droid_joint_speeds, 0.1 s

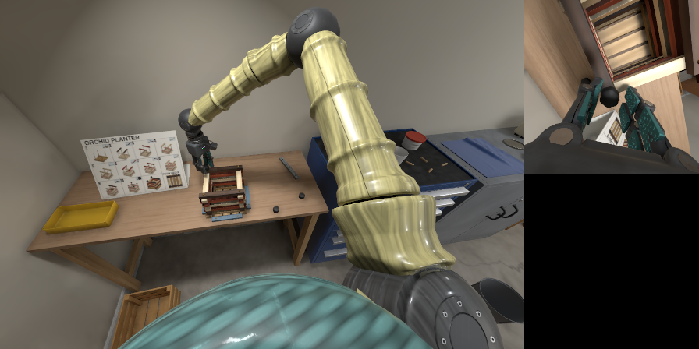R joints 117 19 40 91 122 54 17, 807 -90 183, 0 0 -100, -53 85 0, 39. Torso joints 792. Base. Head -27 46. Camera 122 -37 782, 62 -32 -72, -45 -89 0

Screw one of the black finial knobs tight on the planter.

[-0.16, 0.17, 0.31, 0.02, -0.34, 0.22, -1.88, 0.65, 0.000, 0.000, 0.000, 0.00, 0.00, 0.00]
